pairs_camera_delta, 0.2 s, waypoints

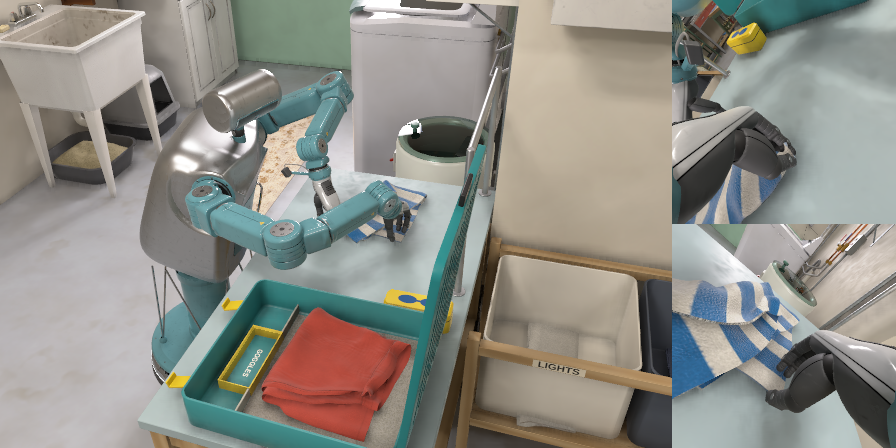R 170 23 1821, 8 78 62, 53 -56 64, 32, tips 15 23 125, 21 70 126, 4 70 125. L -35 -6 1862, -13 69 71, -65 -60 47, 0, tips 15 -40 123, 21 -52 125, 3 -54 124. Base. Camera 1893, -4 -82 -57

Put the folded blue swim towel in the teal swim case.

R: position x=+0 y=+2 z=+2 grip=+1 thumb thumb_x=+0 thumb_y=+0 thumb_z=+0 index index_x=+0 index_y=+0 index_z=+0 middle middle_x=+0 middle_y=+0 middle_z=+0 | L: thumb thumb_x=+4 thumb_y=-30 thumb_z=-16 index index_x=-2 index_y=+20 index_z=-10 middle middle_x=+1 middle_y=+10 middle_z=-5
